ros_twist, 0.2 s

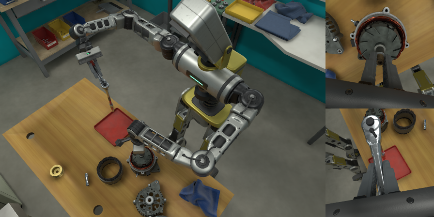R 369 -387 378, 11 64 -76, 98 -18 -1, 13. L 419 -29 172, -1 0 -100, -64 -77 1, 13. Base. Camera 655 383 1176, -39 -43 -82, -74 68 0

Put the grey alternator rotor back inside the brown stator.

right_twist: {linear: {x: 0.000, y: 0.000, z: 0.000}, angular: {x: 0.00, y: 0.00, z: 0.00}}
right_gripper: {position: 0.000}
left_twist: {linear: {x: -0.011, y: -0.018, z: -0.026}, angular: {x: 0.00, y: 0.00, z: 0.00}}
left_gripper: {position: 0.000}
cmd_vel: {linear: {x: 0.000, y: 0.000}, angular: {z: 0.00}}
